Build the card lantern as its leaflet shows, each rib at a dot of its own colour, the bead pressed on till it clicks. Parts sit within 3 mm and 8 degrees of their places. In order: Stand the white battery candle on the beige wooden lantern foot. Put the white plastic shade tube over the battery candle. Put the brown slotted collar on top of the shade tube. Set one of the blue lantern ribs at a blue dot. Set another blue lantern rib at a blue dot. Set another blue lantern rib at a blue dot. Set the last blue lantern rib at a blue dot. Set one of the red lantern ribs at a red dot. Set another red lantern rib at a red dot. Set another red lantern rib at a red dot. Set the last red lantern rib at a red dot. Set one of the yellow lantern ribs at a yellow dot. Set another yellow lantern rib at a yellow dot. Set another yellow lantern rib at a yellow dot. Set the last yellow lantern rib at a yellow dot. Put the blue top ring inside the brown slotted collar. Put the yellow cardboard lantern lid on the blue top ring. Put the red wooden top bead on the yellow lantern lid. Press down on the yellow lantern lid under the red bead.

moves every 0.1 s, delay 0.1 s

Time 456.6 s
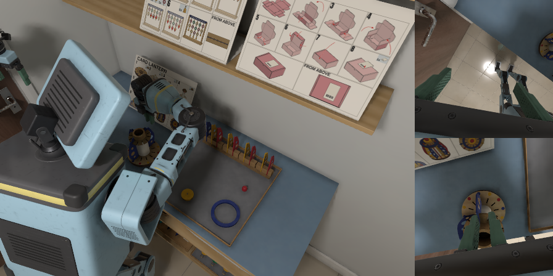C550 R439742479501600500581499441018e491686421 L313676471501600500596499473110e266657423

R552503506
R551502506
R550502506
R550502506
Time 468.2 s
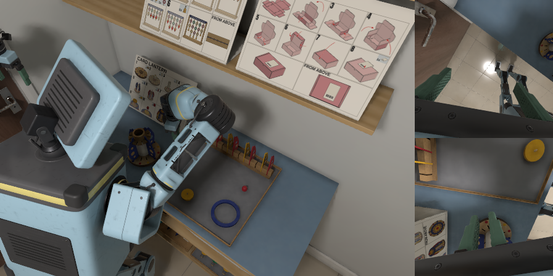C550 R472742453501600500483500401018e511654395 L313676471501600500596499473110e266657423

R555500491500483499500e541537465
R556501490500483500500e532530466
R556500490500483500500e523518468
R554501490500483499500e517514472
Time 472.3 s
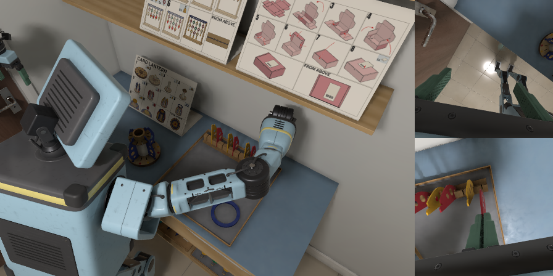C550 R565738426502600499581498442003e534679355 L313676471501600500596499473110e266657423

R463502475499487501500
R460501488499479500500
R458501499499473500500
R458501504500470501500
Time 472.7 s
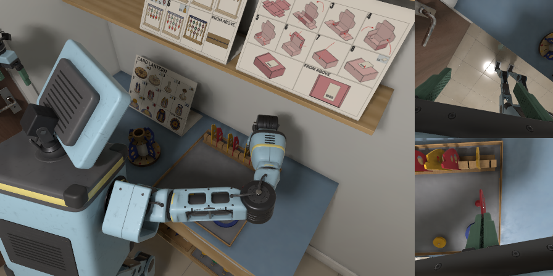C550 R548738420502600499595498467003e535682343 L313676471501600500596499473110e266657423

R458502505500468501500
R458501504500468501500
R458501504500469501500
R458502505500469500500e501494508
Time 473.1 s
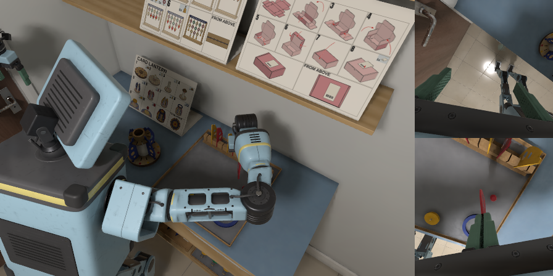C550 R529739421501600500599499515003e535683344 L313676471501600500596499473110e266657423

R458501506500469500500e500491512
R458500505499469501500
R458501505500469501500
R458502505500469500500
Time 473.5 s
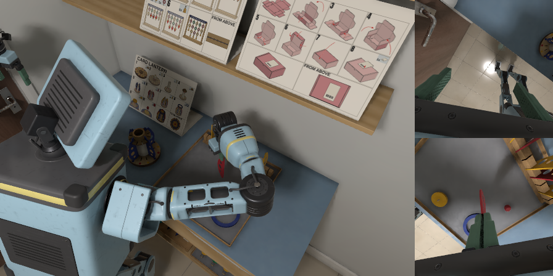C550 R511740423501600500581499559003e535679350 L313676471501600500596499473110e266657423

R458502504500469500500
R458501505500469501500e497489522
R458501505500469501500e495488525
R458500505500469500500e494489527
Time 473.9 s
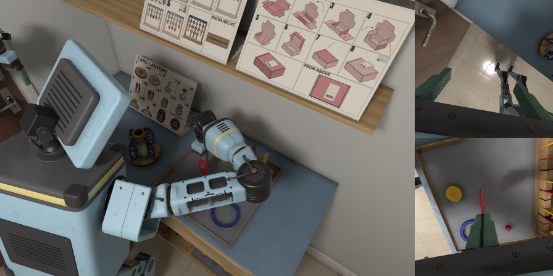C550 R493740425501600500545500589003e533675360 L313676471501600500596499473110e266657423

R458501504500469500500e492490530
R458501505500469501500e491490530
R458502504500470501500e488492533
R458501505500470500500e486492535
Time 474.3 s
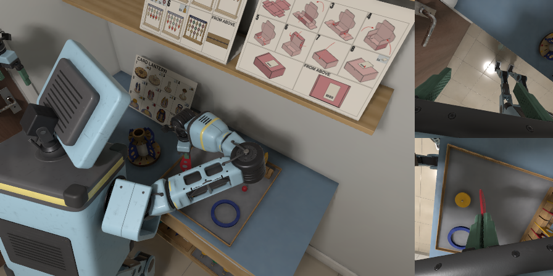C550 R474741427501600500500500600003e529670374 L313676471501600500596499473110e266657423

R458501505500469500500e483491536
R458500505500469501500
R458500504500469501500
R458501504500469500500
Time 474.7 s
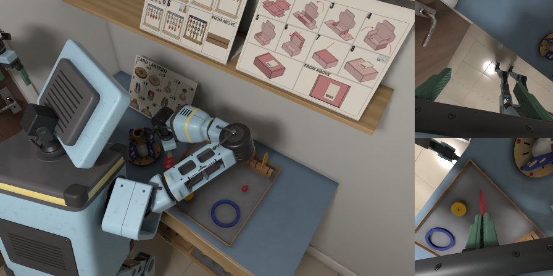C550 R456741428500600500454501589003e520667390 L313676471501600500596499473110e266657423

R458501505501469500500
R458501505501469501500e473496532
R458501504500469501500
R458501504500469500500
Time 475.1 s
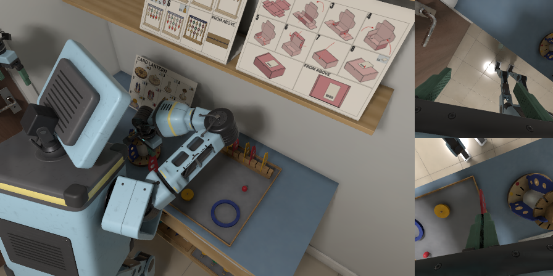C550 R438741430500600500418500558003e508666405 L313676471501600500596499473110e266657423

R459502505500469500500
R462503508501470500500
R468505513501473500500e472504521
R480510523500483500500e478507516
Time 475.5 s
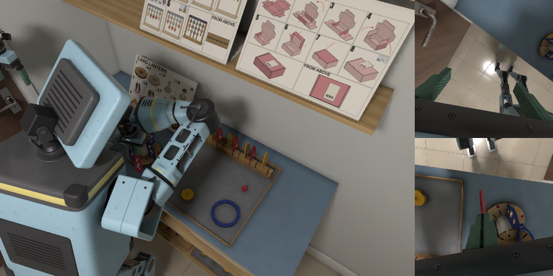C550 R421743434501600500401501517003e494668416 L313676471501600500596499473110e266657423

R491515533500493500500e483512513
R498515533500499500500e489512509
R502512527500500499500
R502506516
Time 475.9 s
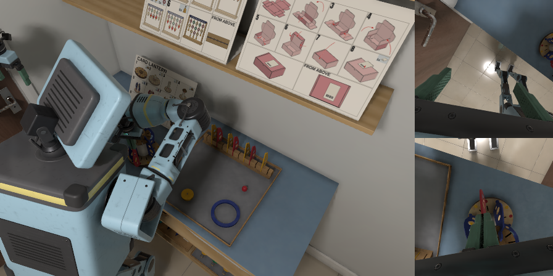C550 R419749447501600500401501510003e488672420 L313676471501600500596499473110e266657423

R501504505
hold
hold
R499501501
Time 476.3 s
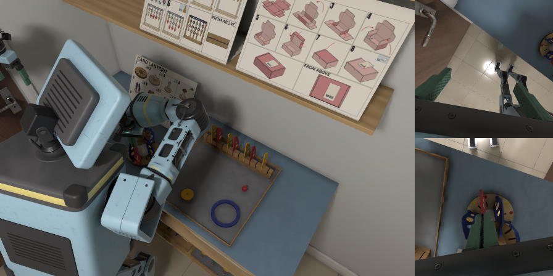C550 R419750448502600500401502510003e488673421 L313676471501600500596499473110e266657423

R498502502
R499501503
R500500504
R501500507
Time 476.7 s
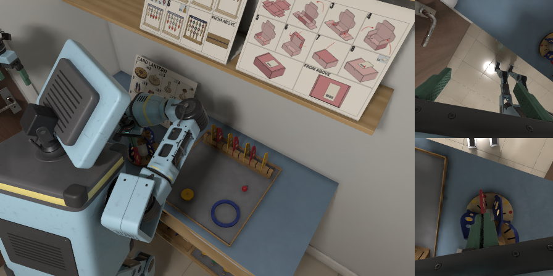C550 R419750450502600500401502511003e487674421 L313676471501600500596499473110e266657423

R501500510
R501500507
R500500503
hold
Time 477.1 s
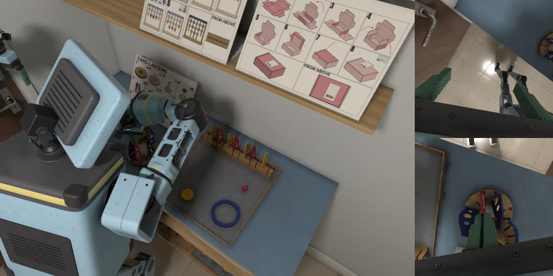C550 R419750452502600500401502511003e487674422 L313676471501600500596499473110e266657423

hold
hold
R499500493
R498500487
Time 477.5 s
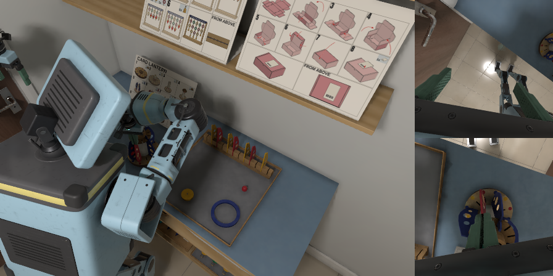C550 R419750451502600500401502510003e487674421 L313676471501600500596499473110e266657423

R499499490
hold
hold
hold
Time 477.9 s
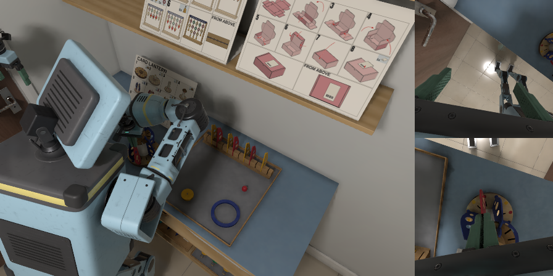C550 R419750449502600500401502510003e487674421 L313676471501600500596499473110e266657423

R500501501
R499501502
R499500503
R500500504
